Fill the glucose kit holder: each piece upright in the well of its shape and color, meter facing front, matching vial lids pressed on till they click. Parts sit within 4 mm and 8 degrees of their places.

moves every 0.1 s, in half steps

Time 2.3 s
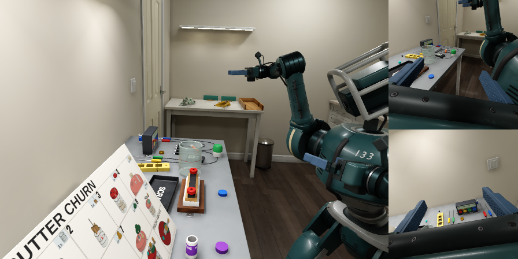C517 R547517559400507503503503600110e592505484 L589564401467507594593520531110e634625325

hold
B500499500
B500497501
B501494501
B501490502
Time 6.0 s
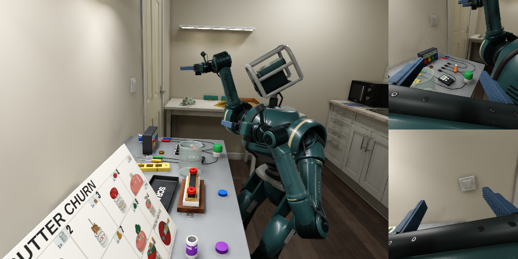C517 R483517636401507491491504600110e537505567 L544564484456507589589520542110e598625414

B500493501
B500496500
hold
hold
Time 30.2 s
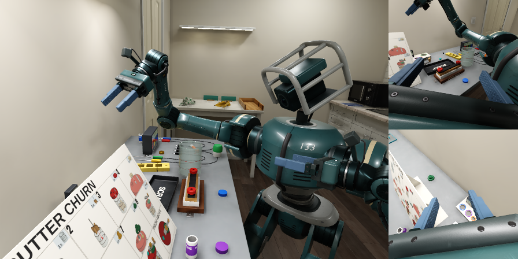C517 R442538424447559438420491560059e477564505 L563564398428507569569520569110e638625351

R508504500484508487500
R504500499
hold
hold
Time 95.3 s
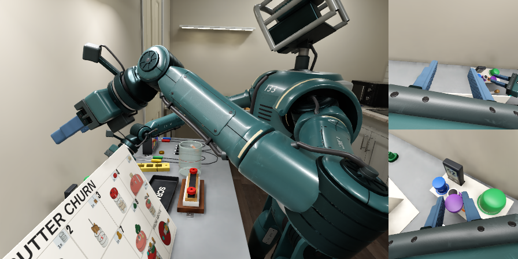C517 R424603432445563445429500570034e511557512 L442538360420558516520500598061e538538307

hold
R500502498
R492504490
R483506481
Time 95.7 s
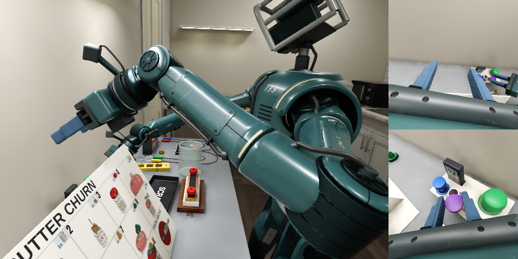C517 R424604431445563445429500570034e510558510 L442538360420558516520500598061e538538307

R475510471
R472514466
R480516476
R492514490500502500500
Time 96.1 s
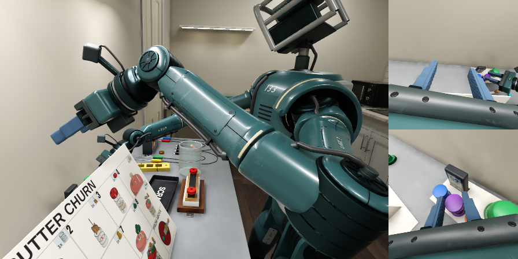C517 R419607425445563445429500570034e509559500 L442539360420558516520500598061e538538307

R498508500
hold
hold
R500502500
R498504502
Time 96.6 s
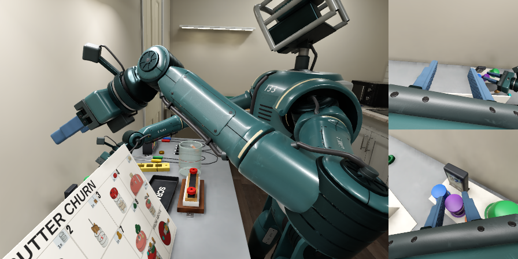C517 R419608425445563445429500571034e509559499 L442538360420558516520500598061e538538307

R497506504
R497508504
R500510502
R500510500
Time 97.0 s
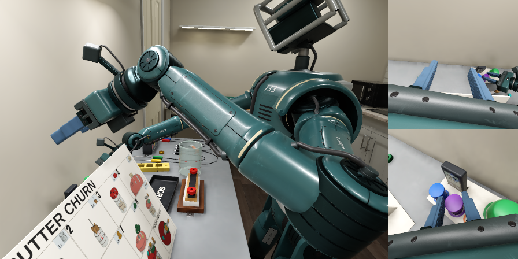C517 R419609425445563445429500571034e509560499 L442538360420558516520500598061e538538307

R500510500
R500510500
R500512500
R500518500
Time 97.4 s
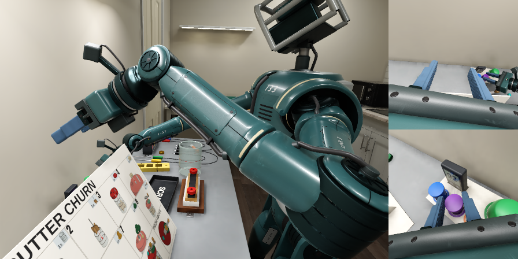C517 R419610425445562445429500571034e509561498 L442538360420557516520500598061e538538307

R500522500
R502526502
R502530502
R502534502
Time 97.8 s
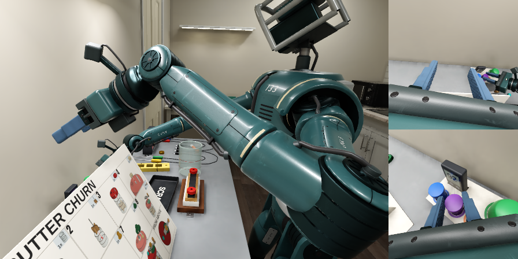C517 R418610425444561444429500571034e510561498 L442538360420557516520500598061e538538307

R502538502
R502540502
R502544502
R498504502503500496500
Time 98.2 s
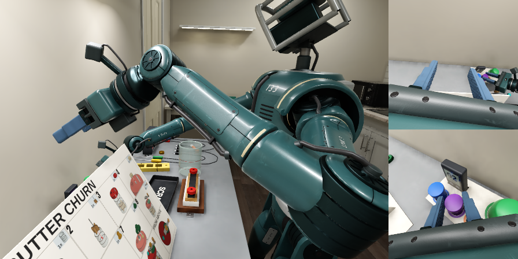C517 R418611425444560444429500571035e510562497 L443538360420557516520500598061e538538307

hold
R498500500
hold
hold
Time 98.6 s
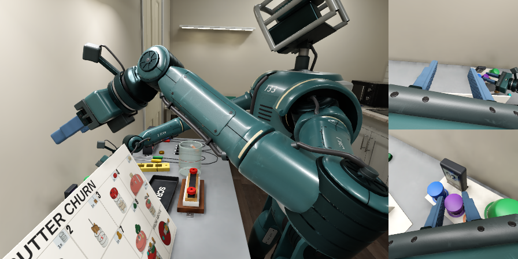C517 R418611425444562445429500571034e510561498 L442538360420557516520500598061e538538307

hold
R502500500502500498510
R502498500502500498508 L500502500
hold
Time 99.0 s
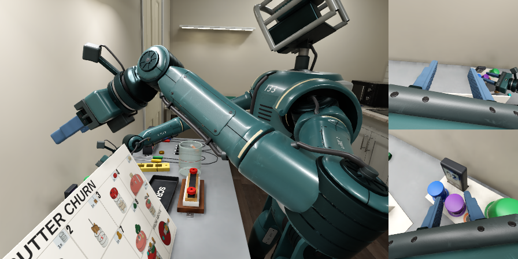C517 R419611425445563445429500571042e509561498 L442538360420558516520500598061e538538307

R500498502
R503494505
R507490507
R513478519
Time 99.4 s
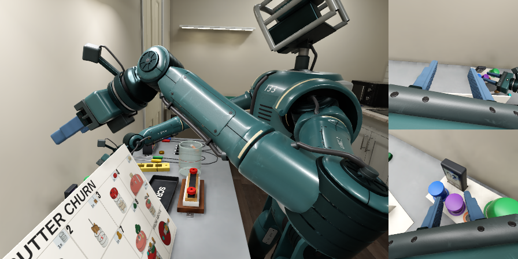C517 R419610426445563445429499571042e509560500 L442539360420558516520500598061e538538307

R514466531504502503500
R510456555511508508500
R502454576520514514503
R493458602529518518500
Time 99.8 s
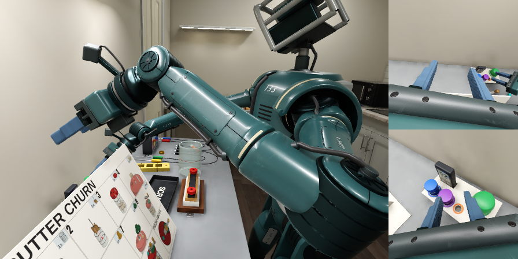C517 R421602437438563453434490574045e510555513 L442539360420558516520500598061e538538307

R487462620539522520500
R491464631546522517500
R501466633548520513503
R511470634549518509500
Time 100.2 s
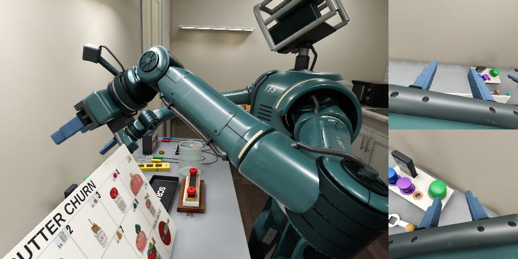C517 R420594463425565484448459575048e513548526 L442539360420558516520500598061e538538307

R521474632550516504500
R534478631549514497500e525460552
R542480630548512493503e529456552
R549484627547510487500
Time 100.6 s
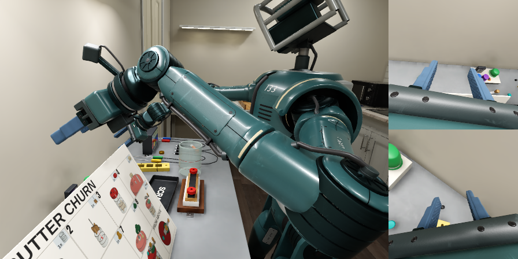C517 R426588491425564515455434561051e519540537 L442539360420558516520500598061e538538307

R556488625546508482500
R562490622545506478500
R569494619543504476500
R576498612542500471500
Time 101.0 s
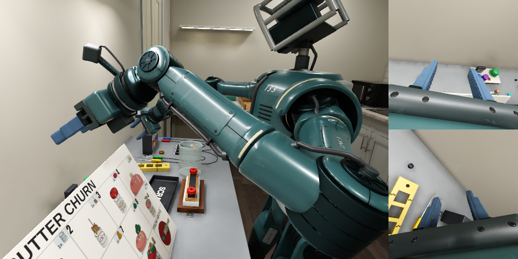C517 R439586517435565539448424539051e527534548 L442539360420558516520500598061e538538307

R581504609539498467503e549474544 Le500498500
R586508604537496464500
R591512597536494462500
R597520588532492459500
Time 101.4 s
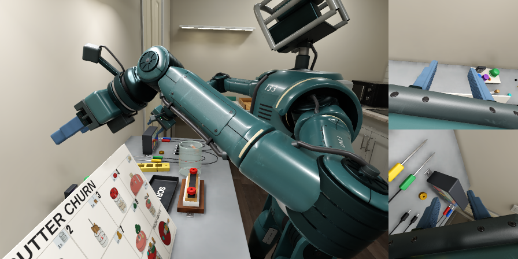C517 R457587539449566556429431517054e539530557 L442539360420558516520500598061e538537307

R603524581531490457500
R606532571529486457500
R609538560527484456500
R612548544523482454500
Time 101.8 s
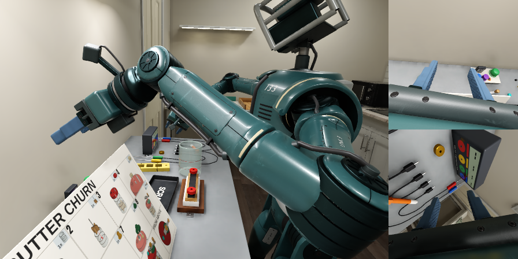C517 R479593555464566566411455496054e553531564 L442539360420558516520500598061e538537307

R612554530521478453500
R609562515518476457500e546510515
R603566503516476460500e535516509
R584564496513478466500e526524505
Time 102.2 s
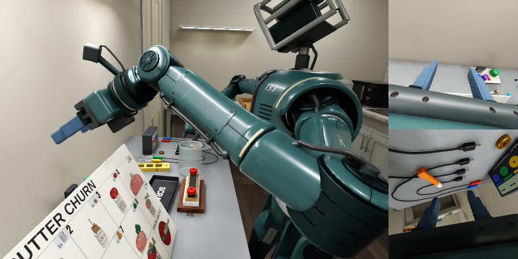C517 R502606559473566570404486476054e563533567 L442538360420557516520500598061e538537307

R566556494509482473500
R540540495505490483500
R521526496502496492500
R504512499500498498500
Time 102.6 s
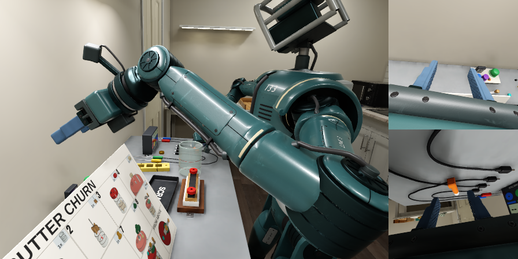C517 R512615558476567571406501467054e565537568 L442538360420557516520500598061e538537307

hold
R500500500
hold
R500500500500500500494
R497508506
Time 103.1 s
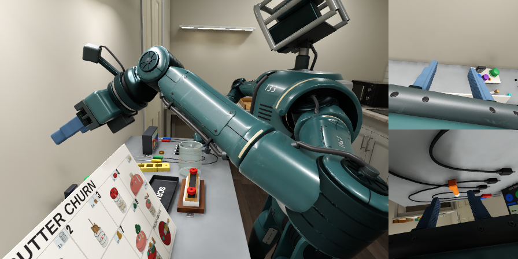C517 R512615558476566571406501466054e565537568 L442539360420558516520500598061e538537307

R493520513498500502481
R490530519
R492534523500498500475
R493530517500498500500
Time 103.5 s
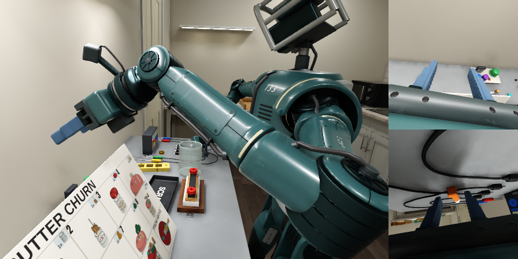C517 R510622562475567570406501466040e564538567 L442539360420558516520500598061e538537307

R496520511
hold
R500502502
hold
R500500500500500500482
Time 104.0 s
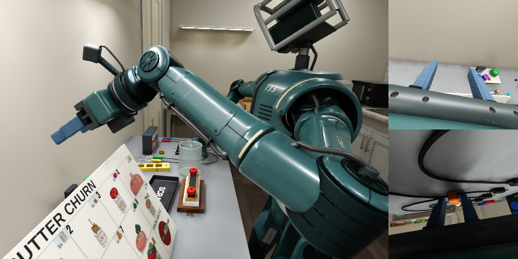C517 R510624563475567570406500466029e563539567 L442539360420558516520500598061e538537307

hold
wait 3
R500500500500500500494
hold
hold
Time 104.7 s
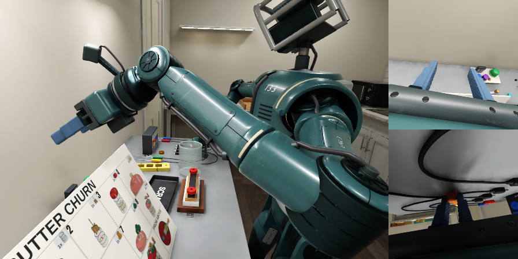C517 R510624562475567570406500466016e563539567 L442539360420558516520500598061e538537307

R500492500
R496482499
R486468497496504499500
R473456495492508498500
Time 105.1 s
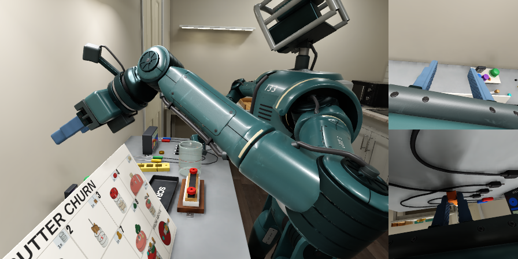C517 R508619562476569569405500467016e565538567 L442539360420558516520500598061e538537307

R450446486484516497500
R431442477476522495500
R416442461469526494500
R408446448466528496500
